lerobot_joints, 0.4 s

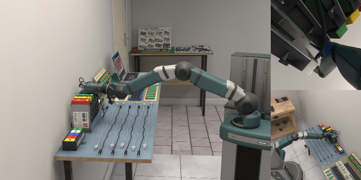R joints 74 58 59 -39 -89, 270 -845 211, -36 -92 15, 93 -34 14, 0, tips 15 39 107, 19 52 109, 6 45 63. Torso joints 494. Base. Camera 1588 312 681, -81 -50 -29, -52 85 -2
{"j1.pos": 73.8, "j2.pos": 57.7, "j3.pos": 59.4, "j4.pos": -39.0, "j5.pos": -88.6, "grip.pos": 0, "thumb_x.pos": 15.3, "thumb_y.pos": 39.2, "thumb_z.pos": 107.0, "index_x.pos": 18.9, "index_y.pos": 51.8, "index_z.pos": 109.4, "middle_x.pos": 6.3, "middle_y.pos": 45.3, "middle_z.pos": 62.8, "t1.pos": 494.2, "forward.pos": 0.0, "left.pos": 0.0, "turn_left.pos": 0.0}

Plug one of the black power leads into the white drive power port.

{"j1.pos": 73.8, "j2.pos": 57.7, "j3.pos": 59.4, "j4.pos": -39.0, "j5.pos": -88.7, "grip.pos": 0, "thumb_x.pos": 21.6, "thumb_y.pos": 62.5, "thumb_z.pos": 88.6, "index_x.pos": 25.1, "index_y.pos": 29.6, "index_z.pos": 88.8, "middle_x.pos": 6.2, "middle_y.pos": 45.3, "middle_z.pos": 62.8, "t1.pos": 493.7, "forward.pos": 0.1, "left.pos": 0.0, "turn_left.pos": 0.0}
